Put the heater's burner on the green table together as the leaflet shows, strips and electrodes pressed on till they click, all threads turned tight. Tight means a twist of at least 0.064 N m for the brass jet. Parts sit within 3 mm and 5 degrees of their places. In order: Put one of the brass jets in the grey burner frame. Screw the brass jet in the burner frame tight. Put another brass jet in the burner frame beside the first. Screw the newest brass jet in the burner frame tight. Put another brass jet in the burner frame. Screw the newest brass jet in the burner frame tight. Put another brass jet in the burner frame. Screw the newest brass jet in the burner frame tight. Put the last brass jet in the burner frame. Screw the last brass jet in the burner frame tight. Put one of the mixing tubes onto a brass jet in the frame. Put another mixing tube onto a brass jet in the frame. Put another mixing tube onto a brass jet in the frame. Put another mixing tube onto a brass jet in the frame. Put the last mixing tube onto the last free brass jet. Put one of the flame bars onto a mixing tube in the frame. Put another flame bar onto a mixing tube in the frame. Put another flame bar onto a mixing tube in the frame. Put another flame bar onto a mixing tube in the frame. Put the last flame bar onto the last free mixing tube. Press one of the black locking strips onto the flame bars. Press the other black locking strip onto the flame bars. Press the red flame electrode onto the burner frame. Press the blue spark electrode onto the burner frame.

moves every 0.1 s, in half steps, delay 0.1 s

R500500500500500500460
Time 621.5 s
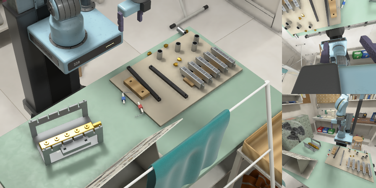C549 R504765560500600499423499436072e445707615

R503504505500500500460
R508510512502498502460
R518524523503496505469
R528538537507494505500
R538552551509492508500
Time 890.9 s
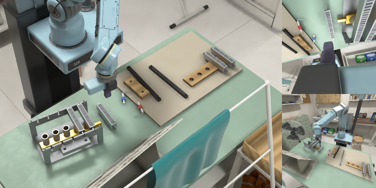C549 R475808510500600500414500449000e476727586

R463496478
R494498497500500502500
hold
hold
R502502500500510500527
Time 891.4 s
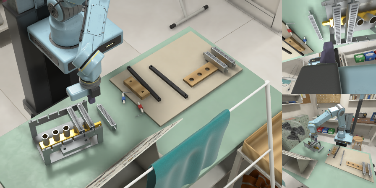C549 R465807504500600501414500450000e472729580

R504504499500524500500
R509510497500546500500
R513512496500568500500
R517516497500586500500
R519518495500596500500e553538497
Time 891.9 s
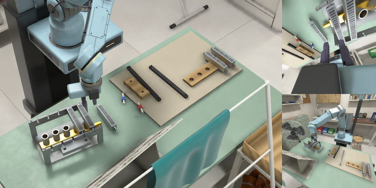C549 R467809503500600501402500482027e477732579

R519520495500602500500e557546497
R519520493500602500500e555548497
R517518495500602500500e553550497
R519520495500602500500e551554496
R519520495500602500500e549558496
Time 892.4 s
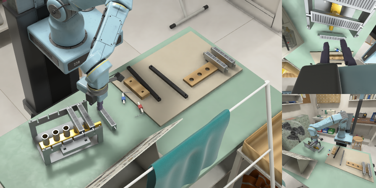C549 R472814502501600500428500569027e491744579

R517518495500602500500
R517518495500602500500
R517520495500602500500
R519522493500602500500e538570492
R519520495500598500500e534572492
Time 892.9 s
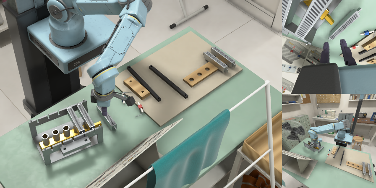C549 R477819500500600500517500598027e504760577

R515518496500590500500e528566492
R513514496500576500500
R511510498500556500500
R506506499500532500500
R502502500500514500500
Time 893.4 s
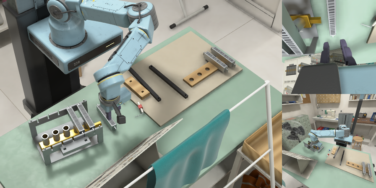C549 R481823499500600500581500559027e510776576

R500502500500504500500
hold
hold
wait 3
R498500502
R495502505
